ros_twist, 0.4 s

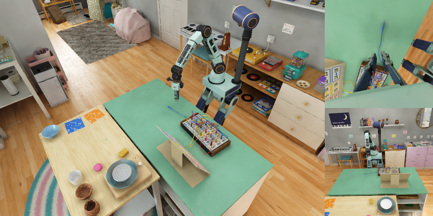R 459 -39 183, 0 -1 -100, -85 -53 0, 19. Base. Camera 1296 1012 1342, -40 -61 -68, -81 59 -6

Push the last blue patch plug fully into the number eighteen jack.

twist: {linear: {x: 0.017, y: -0.196, z: -0.074}, angular: {x: -0.35, y: -0.18, z: -0.46}}
gripper: {position: 0.019}
cmd_vel: {linear: {x: 0.000, y: 0.000}, angular: {z: 0.000}}
